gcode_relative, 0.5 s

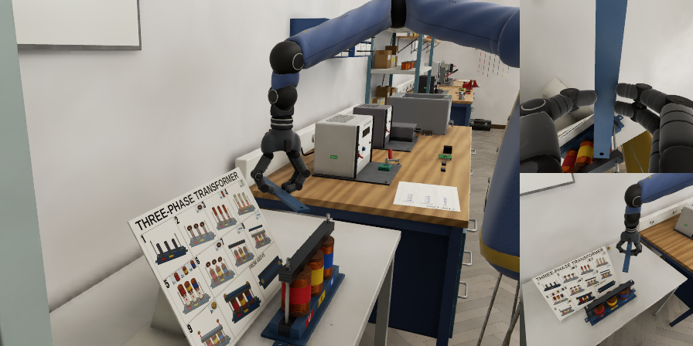R 719 -129 170, 1 0 -100, -55 -84 -1, 26, tips 0 -26 159, 15 22 160, -15 22 160. Base. Camera 64 910 551, 55 -79 -26, -82 -57 1

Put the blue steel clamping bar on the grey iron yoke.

G91 G1 X-87.5 Y68.2 Z39.9 A-0.1 B0.3 C-17.4 S10.8
